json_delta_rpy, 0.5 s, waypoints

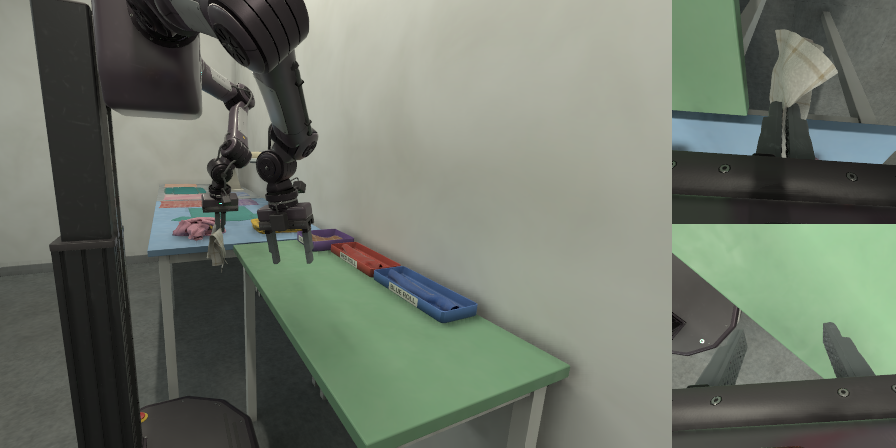R 302 -221 127, 17 0 -98, 76 -64 13, 70. L 202 273 94, 1 30 -95, -100 -1 -1, 4. Base. Camera 74 -933 365, 41 89 -21, 91 -42 3

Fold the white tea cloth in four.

{"right": {"position": {"x": -0.3, "y": 0.7, "z": 0.2}}, "left": {"position": {"x": 1.2, "y": -0.1, "z": -27.3}, "rotation": {"roll": -1.7, "pitch": 0.5, "yaw": 0.0}, "grip": 0.00}}
